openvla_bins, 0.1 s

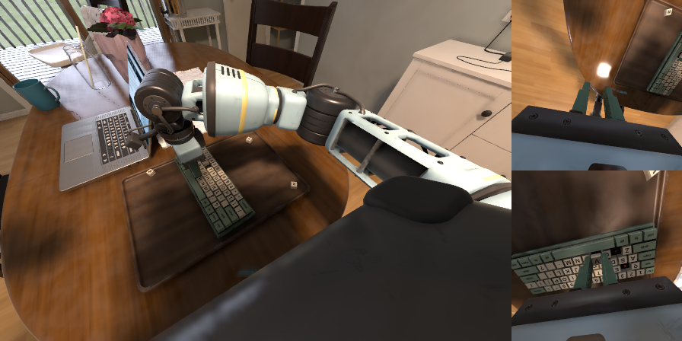R -165 -2 463, 0 61 79, -58 -65 50, 17. L -355 83 149, 1 62 79, 81 -46 35, 25. Base. Camera 428, 0 -61 -79

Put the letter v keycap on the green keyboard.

128 129 129 128 128 128 25 128 128 128 128 128 128 59 128 128 128
